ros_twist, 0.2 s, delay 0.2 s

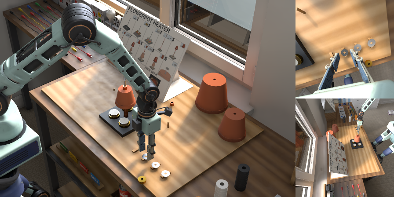R 431 -256 55, -1 0 -100, -18 -98 0, 43. Base. Camera -378 -1082 1217, 55 56 -62, 71 -70 0

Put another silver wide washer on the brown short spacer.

twist: {linear: {x: -0.004, y: -0.001, z: -0.019}, angular: {x: 0.00, y: 0.00, z: 0.00}}
gripper: {position: 0.043}
cmd_vel: {linear: {x: 0.000, y: 0.000}, angular: {z: 0.00}}
